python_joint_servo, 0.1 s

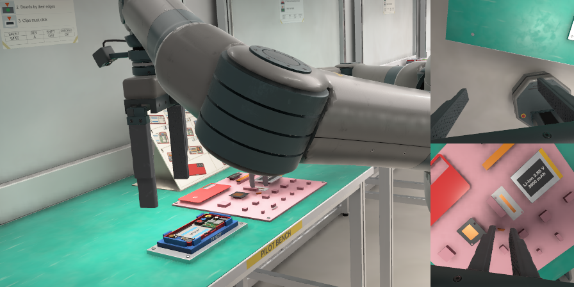R joints 86 64 -85 113 89 -92 118, 535 -381 35, 0 0 -100, -94 -35 0, 26. L joints 111 55 -85 108 -71 107 -123, 529 320 246, 0 0 -100, 0 -100 0, 128. Torso joints 587. Camera 233 1052 476, 27 -94 -22, -96 -26 -7
right.servo_j([1.496, 1.122, -1.475, 1.974, 1.551, -1.608, 2.058])
right.gripper.move(0.026)
left.servo_j([1.937, 0.955, -1.479, 1.887, -1.237, 1.869, -2.149])
left.gripper.move(0.128)
torso.move(0.587)

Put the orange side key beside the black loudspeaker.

right.servo_j([1.496, 1.121, -1.476, 1.975, 1.549, -1.609, 2.060])
